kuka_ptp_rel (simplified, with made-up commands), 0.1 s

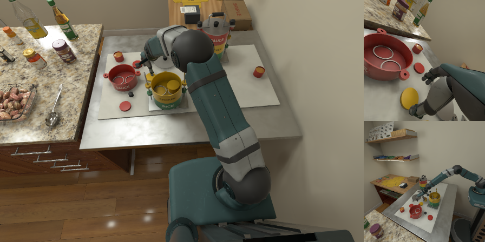R joints -24 53 76 14 0, 698 297 82, -1 0 -100, 92 40 -1, 69, tips 15 5 124, 24 89 126, 7 88 126. Torso joints 712. Base. Head -4 62. Camera 5 169 764, 46 -3 -88, -7 -100 0

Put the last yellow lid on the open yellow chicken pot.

GRIP(69.0)
